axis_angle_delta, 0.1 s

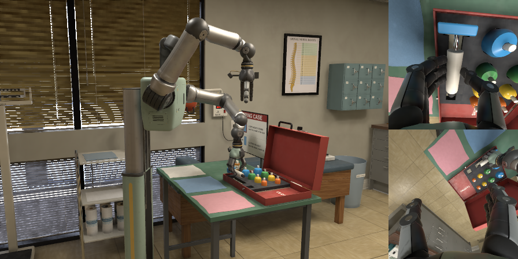R 482 -50 533, 0 0 -100, 0 100 0, 126, tips 0 -75 145, 23 74 147, 0 74 147, -23 74 147. L 433 215 83, 1 0 -100, 85 53 1, 24, tips 0 22 145, 23 -20 147, 0 -20 147, -23 -20 146. Base. Camera 503 -1680 631, -17 97 -15, 99 17 0

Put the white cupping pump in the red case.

right position: 0.0 0.0 0.0; rotation: 0.91 0.42 -0.01 0.1
left position: 0.2 -0.4 -1.1; rotation: -1.00 -0.05 0.02 0.4; gripper: 0.9; thumb: 0.0 -1.5 -0.5; index: 0.0 0.8 -0.3; middle: 0.0 0.9 -0.2; ring: 0.0 0.8 -0.3
base: 0.0 0.0 0.0
